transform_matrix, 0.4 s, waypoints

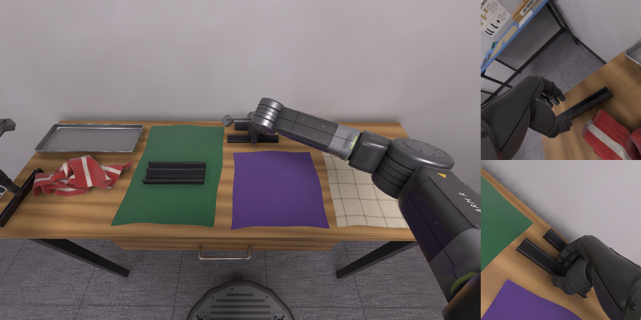R 607 -42 836, 4 0 -100, 100 8 4, 19, tips 15 29 124, 21 63 125, 4 62 125, -13 61 121, -28 60 109. L 376 637 864, 0 0 -100, -4 -100 0, 36, tips 15 -21 124, 21 -72 125, 4 -73 126, -12 -72 122, -27 -75 109. Base. Head 0 50. Camera 88 2 1377, 61 0 -79, 0 -100 0
right matrix: -0.079 0.996 0.042 0.607 0.997 0.079 0.003 -0.042 -0.001 0.042 -0.999 0.836; gripper: 0.019; thumb: 0.015 0.029 0.124; index: 0.021 0.063 0.125; middle: 0.004 0.062 0.125; ring: -0.013 0.061 0.121; little: -0.028 0.060 0.109
left matrix: 0.999 -0.041 0.002 0.376 -0.041 -0.999 0.002 0.637 0.002 -0.002 -1.000 0.864; gripper: 0.036; thumb: 0.015 -0.021 0.124; index: 0.021 -0.072 0.125; middle: 0.004 -0.073 0.126; ring: -0.012 -0.072 0.122; little: -0.027 -0.075 0.109
base: 0.000 0.000 0.000
head: 0.000 0.872

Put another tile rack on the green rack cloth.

right matrix: -0.070 0.997 0.041 0.600 0.998 0.071 0.001 -0.037 -0.002 0.041 -0.999 0.866; gripper: 0.004; thumb: 0.015 0.045 0.120; index: 0.022 0.056 0.123; middle: 0.004 0.059 0.124; ring: -0.012 0.057 0.120; little: -0.028 0.061 0.109
left matrix: 0.999 -0.042 0.001 0.377 -0.042 -0.999 0.002 0.637 0.001 -0.002 -1.000 0.858; middle: 0.004 -0.072 0.126
